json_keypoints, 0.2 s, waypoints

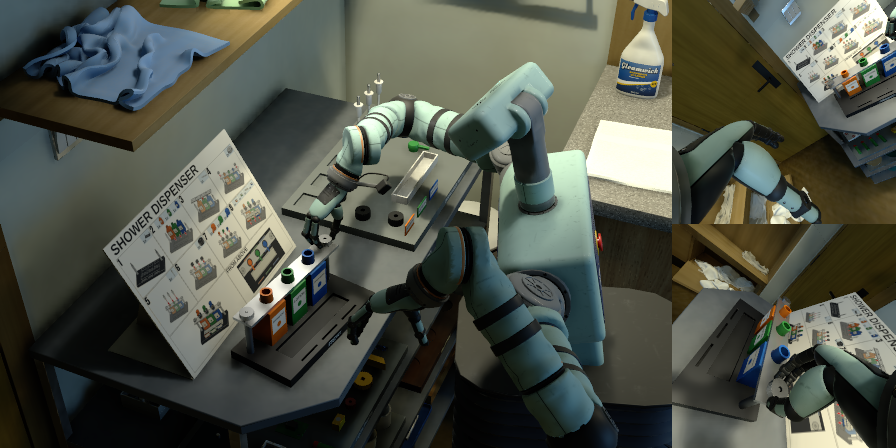R 474 -71 123, -1 -1 -100, 75 66 -1, 19, tips 12 24 104, 20 55 105, 5 55 104. L 301 382 316, 0 0 -100, -100 0 0, 81, tips 13 10 103, 18 -89 104, 3 -90 105. Base. Camera 204 1410 1329, 13 -78 -61, -99 -15 -2
{"right": {"points": [475.0, -69.8, 243.0, 459.6, -83.2, 123.2, 488.6, -57.8, 122.8], "thumb": [11.5, 24.0, 103.7], "index": [19.6, 55.1, 104.6], "middle": [5.4, 55.2, 103.8]}, "left": {"points": [301.4, 381.8, 435.5, 250.9, 381.8, 315.7, 351.5, 381.9, 315.4], "thumb": [12.7, 10.3, 103.3], "index": [17.8, -89.0, 104.3], "middle": [3.4, -89.5, 105.2]}, "base": [0.0, 0.0, 0.000]}

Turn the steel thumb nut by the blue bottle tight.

{"right": {"points": [473.8, -69.0, 243.5, 462.7, -72.2, 123.5, 485.3, -66.2, 123.5], "thumb": [13.5, 31.0, 101.7], "index": [19.6, 52.1, 103.6], "middle": [5.4, 52.2, 102.8]}, "left": {"points": [301.7, 382.7, 434.9, 251.2, 382.7, 315.0, 351.8, 382.8, 314.9]}, "base": [-0.1, -0.1, 0.000]}
